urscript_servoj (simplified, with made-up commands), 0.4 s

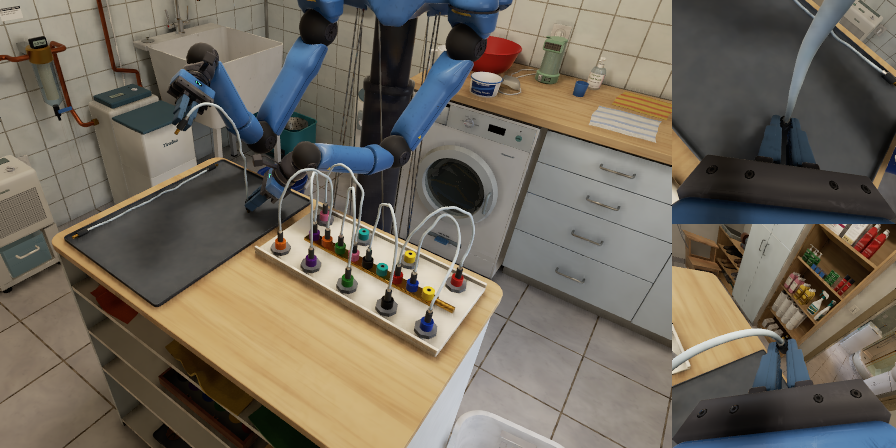R joints 35 32 122 41 -90 119, 611 -412 333, 93 14 -33, 33 -67 66, 13. L joints -44 32 78 27 -75 147, 477 -311 39, 7 -68 -73, -98 -17 7, 13. Torso joints 626. Base. Camera 1554 90 820, -79 -12 -60, -18 98 5
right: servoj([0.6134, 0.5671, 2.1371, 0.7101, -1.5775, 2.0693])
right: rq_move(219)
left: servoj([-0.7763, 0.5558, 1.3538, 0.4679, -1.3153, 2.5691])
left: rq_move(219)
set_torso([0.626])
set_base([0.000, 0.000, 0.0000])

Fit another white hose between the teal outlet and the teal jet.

right: servoj([0.5245, 0.5489, 2.2240, 0.6242, -1.6242, 2.1785])
right: rq_move(255)
left: servoj([-0.7737, 0.5480, 1.4595, 0.4464, -1.3915, 2.6214])
left: rq_move(255)
set_base([0.000, 0.000, 0.0001])
